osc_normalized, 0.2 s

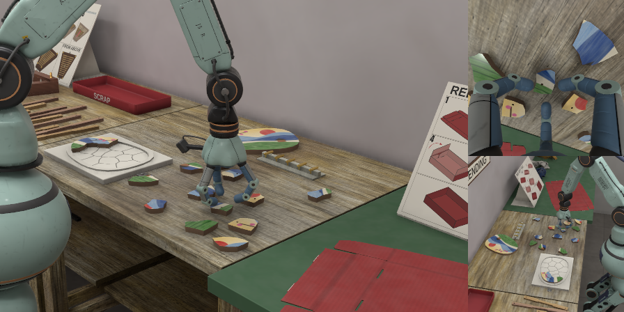R 351 -199 26, 0 0 -100, 99 11 0, 43, tips 0 -30 133, 26 14 133, -25 15 133. Base. Camera -548 -1307 660, 60 72 -35, 77 -64 1

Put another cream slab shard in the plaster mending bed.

[-0.006, 0.001, -0.032, 0.001, 0.000, 0.013, 0.41, 0.000, 0.000, 0.000, -0.007, 0.000, 0.000, 0.000, 0.000, 0.000, 0.000, 0.000, 0.000]
